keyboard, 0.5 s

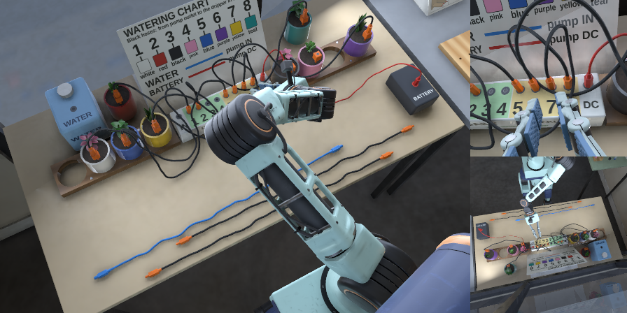R 65 1054 666, -45 69 56, 78 -1 63, 21. Base. Camera 1200, -1 92 40, 100 1 0

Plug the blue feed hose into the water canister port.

> a52 r33 s102 q19 z4
